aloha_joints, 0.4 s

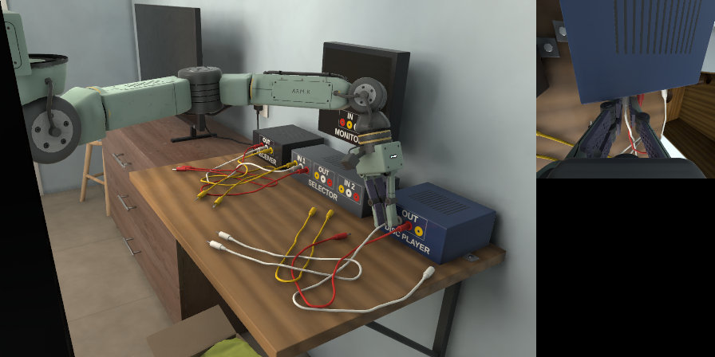R joints -21 91 88 78 -105 -74 -51, 792 -280 57, -3 -38 -92, -7 -92 38, 10. Torso joints 621. Base. Camera 148 -783 458, 53 76 -38, 83 -56 2
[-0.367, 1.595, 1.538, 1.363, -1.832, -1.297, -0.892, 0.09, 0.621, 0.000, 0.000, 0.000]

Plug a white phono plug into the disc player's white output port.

[-0.376, 1.597, 1.540, 1.380, -1.805, -1.262, -0.926, 0.00, 0.621, 0.000, 0.000, 0.000]
